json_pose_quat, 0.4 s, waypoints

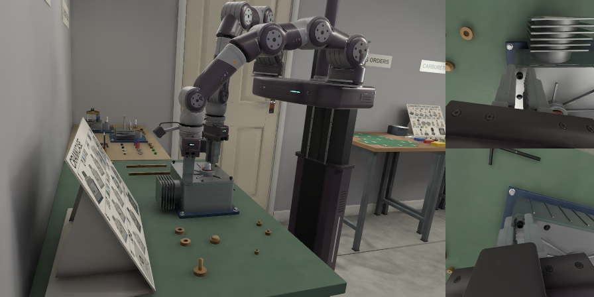R 402 -42 115, -1 0 -100, -19 98 0, 16. L 578 104 114, 0 0 -100, -43 -90 0, 17. Base. Camera 1048 922 426, -57 -79 -23, -82 56 8
{"right": {"position": [0.402, -0.042, 0.115], "rotation": [0.004, 0.095, -0.995, 0.001], "gripper": 0.016}, "left": {"position": [0.578, 0.104, 0.114], "rotation": [0.002, 0.976, -0.220, -0.001], "gripper": 0.017}, "base": [0.000, 0.000, 0.000]}

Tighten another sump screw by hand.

{"right": {"position": [0.402, -0.041, 0.115], "rotation": [0.004, 0.094, -0.996, 0.001], "gripper": 0.000}, "left": {"rotation": [0.001, 0.976, -0.219, 0.003], "gripper": 0.000}}
